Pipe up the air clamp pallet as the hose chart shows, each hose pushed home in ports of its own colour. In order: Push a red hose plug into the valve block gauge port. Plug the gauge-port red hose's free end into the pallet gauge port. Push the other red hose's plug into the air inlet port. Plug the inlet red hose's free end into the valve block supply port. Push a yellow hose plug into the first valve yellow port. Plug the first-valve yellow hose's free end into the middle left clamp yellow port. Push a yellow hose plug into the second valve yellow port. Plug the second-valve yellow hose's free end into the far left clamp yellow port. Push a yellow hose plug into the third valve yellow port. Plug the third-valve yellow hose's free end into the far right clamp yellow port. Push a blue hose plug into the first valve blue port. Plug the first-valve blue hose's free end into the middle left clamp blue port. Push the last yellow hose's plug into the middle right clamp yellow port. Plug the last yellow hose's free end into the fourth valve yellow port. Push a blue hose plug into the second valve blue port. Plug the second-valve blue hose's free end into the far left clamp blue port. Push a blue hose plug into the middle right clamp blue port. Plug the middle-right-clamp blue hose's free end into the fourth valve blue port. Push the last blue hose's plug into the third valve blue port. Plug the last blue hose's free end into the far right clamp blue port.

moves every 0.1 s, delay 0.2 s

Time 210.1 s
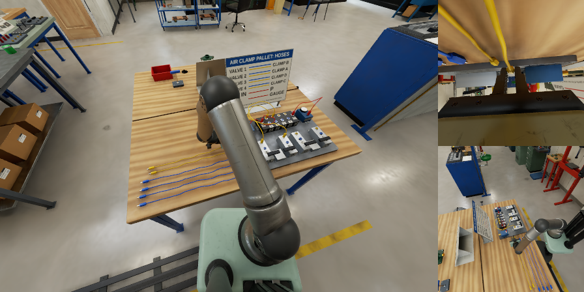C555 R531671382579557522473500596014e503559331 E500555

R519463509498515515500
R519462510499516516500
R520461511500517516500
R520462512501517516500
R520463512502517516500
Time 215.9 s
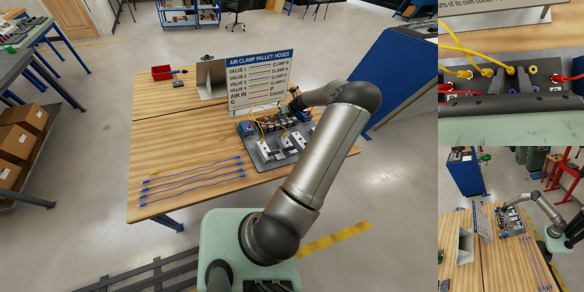C555 R597662428485586549596500529024e584561328 E500555

R502484492
R502478491498501499500
R501470491496503499500
R497464490493506498500
R492461489489509498500
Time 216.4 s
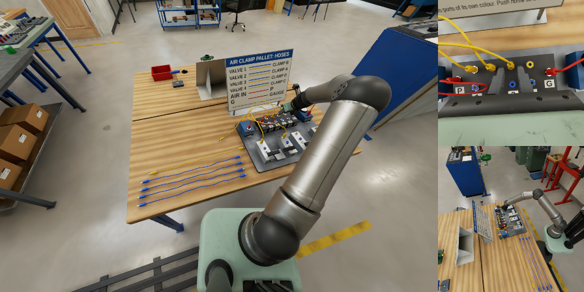C555 R598654425486587548596500528024e582556325 E500555

R485460490486511498500
R476464489484513497500
R467469487483514498500
R459476485482515499500
R455484483481515500500
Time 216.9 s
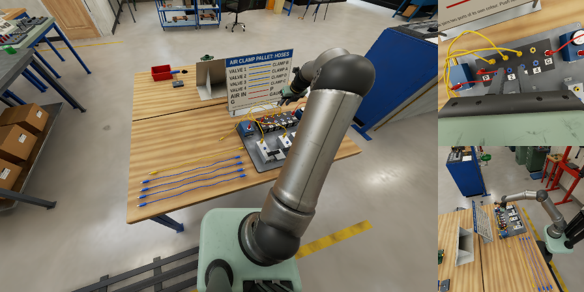C555 R589634418497596528600500508024e563544323 E500555

R451493483482515501500
R449502483482515502500
R449511482481515503500
R450517483482515505500
R452523484483514506500
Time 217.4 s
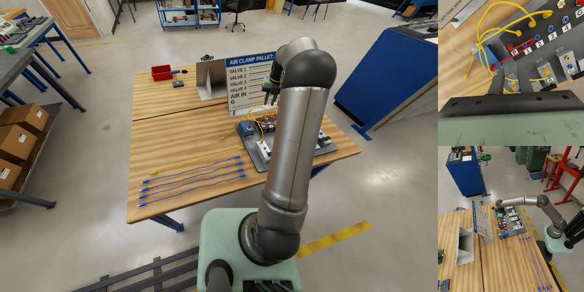C555 R564629409499600496598500479024e547544326 E500555

R454528485483514506500
R454531485483515507500
R453531485484515509500
R454531485485514510500
R454531486486514510500
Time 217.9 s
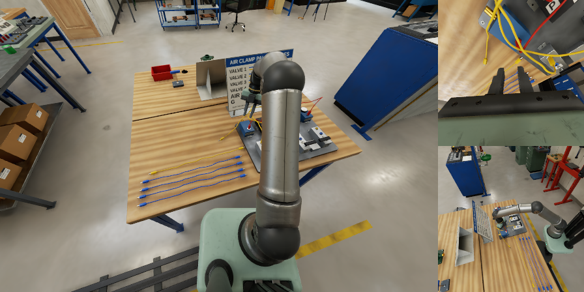C555 R538643400482593466588500453024e540553335 E500555

R455530487487514510500
R458529489488514510500
R464527491490512510500
R472525493492509508500
R481521495495506505500
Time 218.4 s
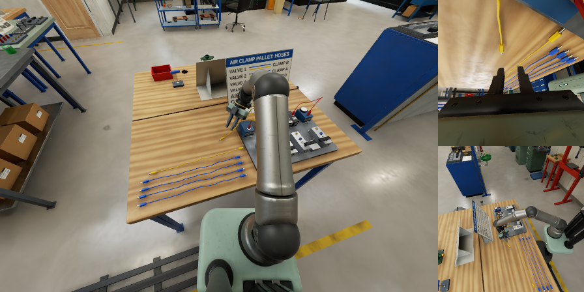C555 R514659393456576453573500431024e538564344 E500555

R489516498498503503500
R495509499499502502500
R499504500
R501501500
hold
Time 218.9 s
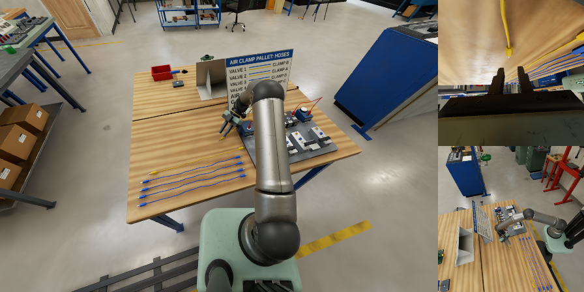C555 R506668391446569451567500426024e538572348 E500555

hold
R500504500501501500500
R499509500501504500500
R499514500500505500500
R499517499500504500500
R499517500
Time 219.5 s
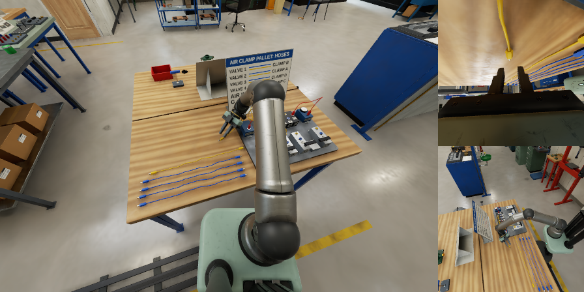C555 R506670391445570454565500424024e539572348 E500555

R500514500500501500500
R500510500
R500506500
R500503500
hold
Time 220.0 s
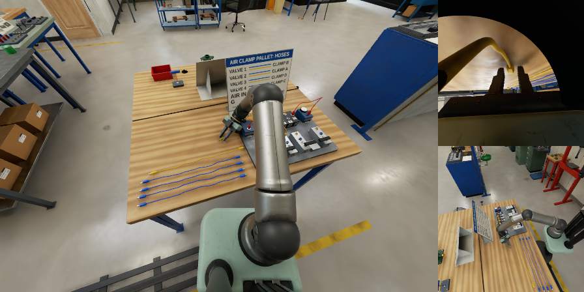C555 R506678391443569456562500421024e539576350 E500555

R500501500501500500476
hold
hold
hold
hold
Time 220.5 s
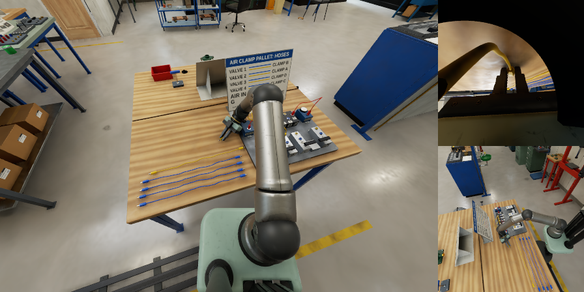C555 R506678391443570456562501421014e539576350 E500555

hold
R500494500500500499500
R503486500501499498500
R510476500503497497500
R517469500504495495500
R524462500505493493500
R530456501508491491500
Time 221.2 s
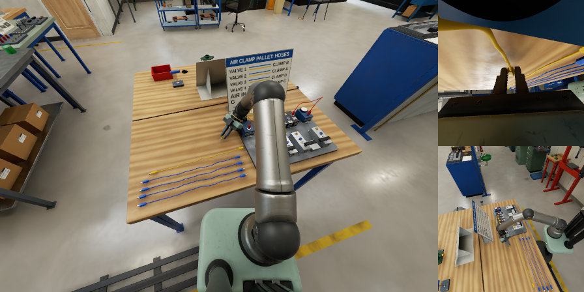C555 R508672391446572457563501423014e539571348 E500555

R536453501510489490500
R538452501510488490500
R540453502511488490500
R542454502512488490500
R545456502512488490500
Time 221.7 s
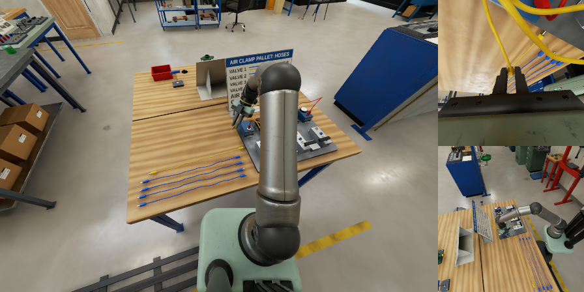C555 R525649391466586462576501435014e539553336 E500555

R547461503512488491500
R551469504513488492500
R555477503514488493500
R558485504514489493500
R561491504514489494500
